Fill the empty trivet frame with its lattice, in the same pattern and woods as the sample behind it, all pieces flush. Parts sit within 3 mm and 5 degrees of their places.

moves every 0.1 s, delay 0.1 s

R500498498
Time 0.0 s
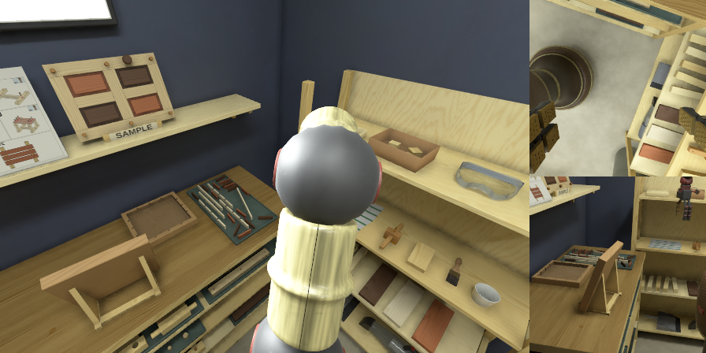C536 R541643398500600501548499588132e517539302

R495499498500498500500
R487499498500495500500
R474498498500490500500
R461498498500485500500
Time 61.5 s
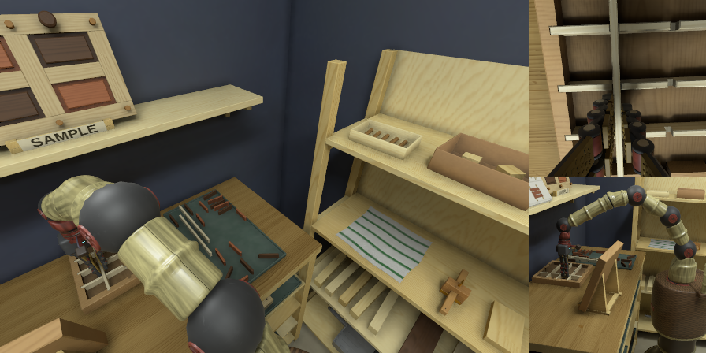C536 R364681369499600501575500566007e446570316

hold
R501499500500500500500
hold
hold
hold
R501498500
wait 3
R501498500500500500510
R501498500500500500506
hold
hold
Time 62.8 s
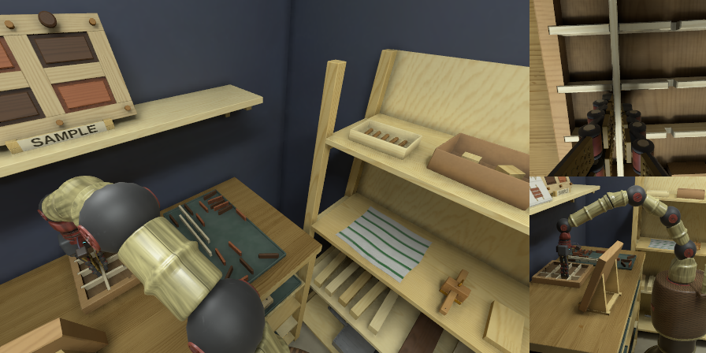C536 R363681369499600501575500566007e446570317

hold
hold
hold
R502494499
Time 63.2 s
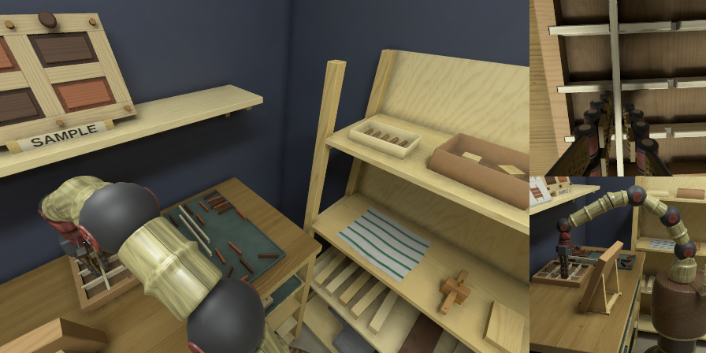C536 R363681369499600501575500566013e446570317

R502487499499500499500
R506483501
R511484503500500499500
R523488508
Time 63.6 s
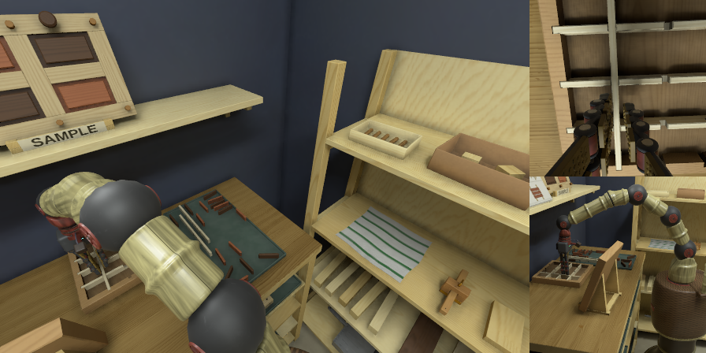C536 R365677369500600500575500566013e447568316

R538490514501500499500
R552494520
R560495524
R564498525501500499500
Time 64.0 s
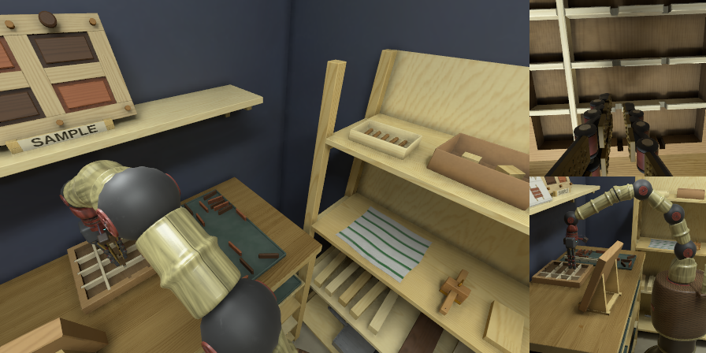C536 R385673377501600501575498566013e460560317

R565499525
R564499524501499498500
R564498524
R562498524501500498500
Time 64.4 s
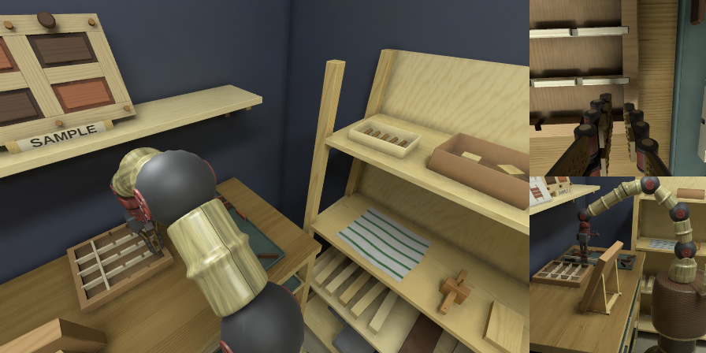C536 R413673388502600503575497566013e473554317

R561499523
R553502520501500498500
R543505516501500498500
R530507511501500498500
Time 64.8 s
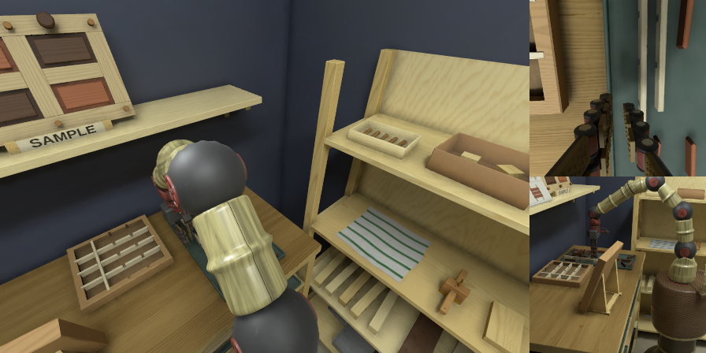C536 R433675396503600503575496566013e480552318

R518509506501500498500
R509506502
R503502500501500499500
hold
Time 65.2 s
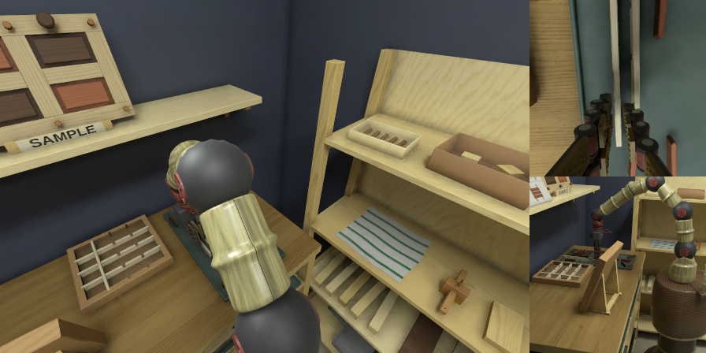C536 R440678399505600504575494566013e483553320

hold
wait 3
R500498498
hold
R500498498
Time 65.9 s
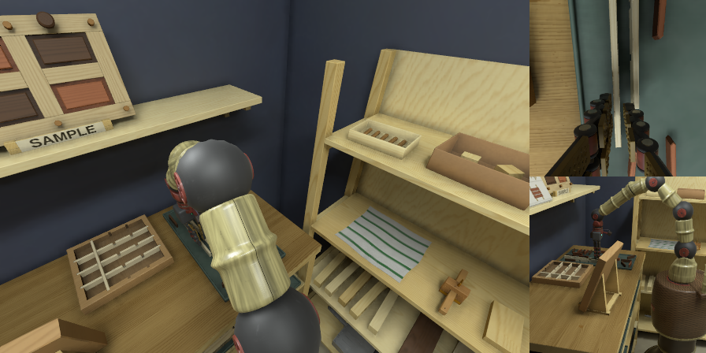C536 R440678399505600504575493566013e483553320

hold
hold
R495499505
R490501511
R487503514
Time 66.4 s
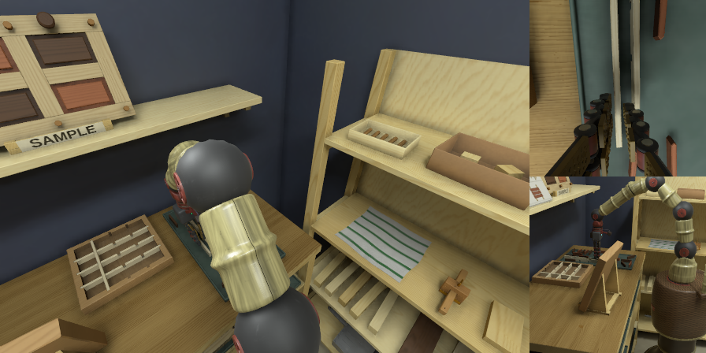C536 R439678400505600504575493566013e482554321

R488503512
R493500506
R498498501501500500500
hold
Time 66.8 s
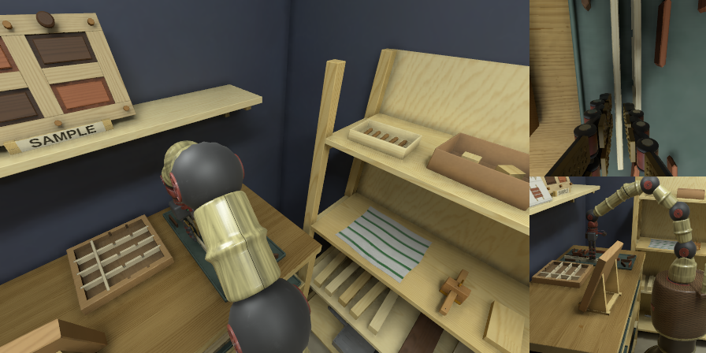C536 R435680405505600504575493566013e479557325

hold
hold
R500500499
R500502498
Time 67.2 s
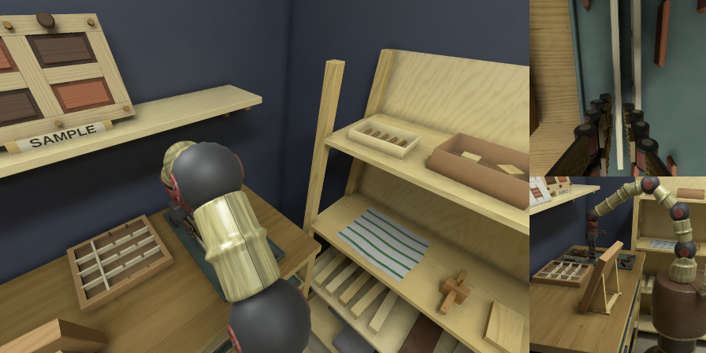C536 R434680405505600505575493566013e479557326

R500503498
R501503499
R501503499
R501503498
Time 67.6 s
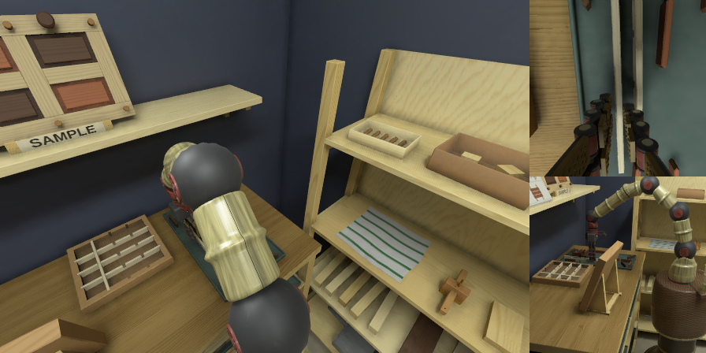C536 R434681405505600505575493566013e479557326

R500503498
R500503499
hold
hold
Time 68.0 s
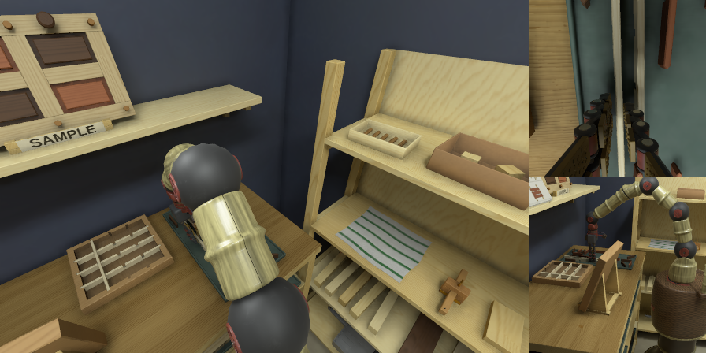C536 R434684405505600505575493566013e478558327

hold
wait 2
R500498498500500500487
hold
hold
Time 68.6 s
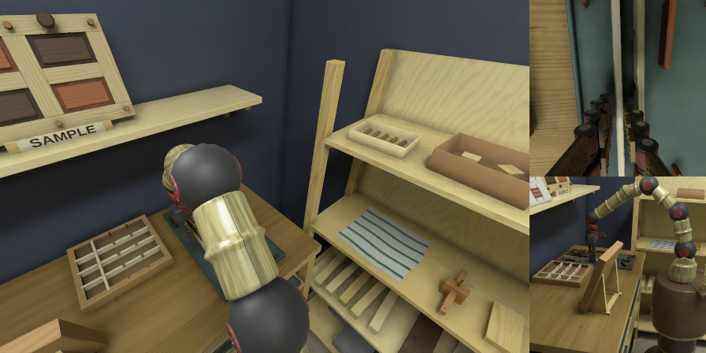C536 R434684405505600505575493566013e478558327

R501498499
hold
hold
hold
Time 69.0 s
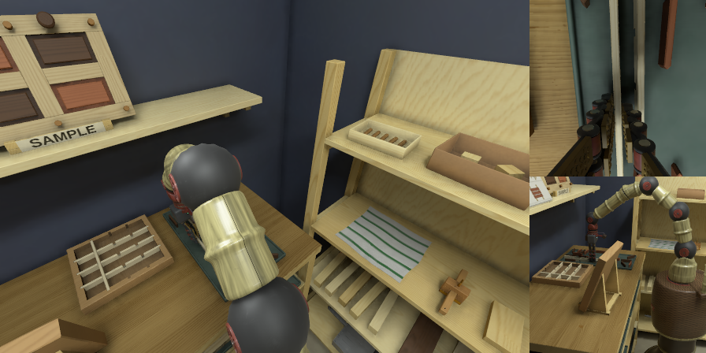C536 R434684405505600505575493566007e478558327

hold
hold
hold
R500492499
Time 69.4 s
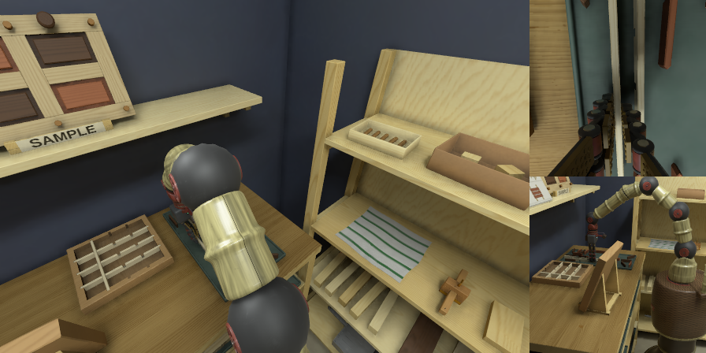C536 R434684405505600505575493566007e478558327

R500485499
R500479499
R500479498
R495482496500500501500
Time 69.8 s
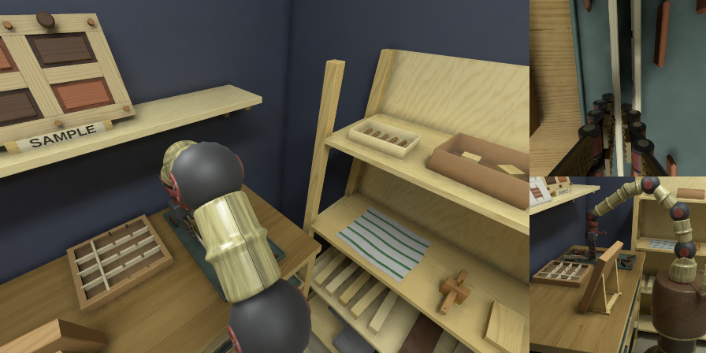C536 R434677405505600505575493566007e479556324

R488486493
R475489488500500501500
R462492483499500501500
R450495478499500501500
